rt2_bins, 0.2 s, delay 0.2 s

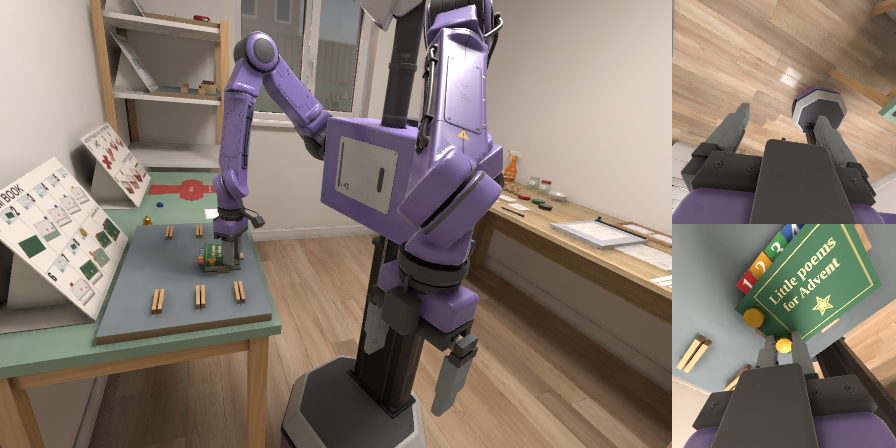R 370 -224 816, 0 0 -100, -80 -60 0, 23. L 426 418 996, 0 0 -100, 0 -100 0, 94. Base. Camera 705 587 1294, -60 -70 -38, -78 62 10

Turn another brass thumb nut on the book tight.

0 128 128 128 129 129 44 255 128 128 128 128 128 128 0 128 128 128
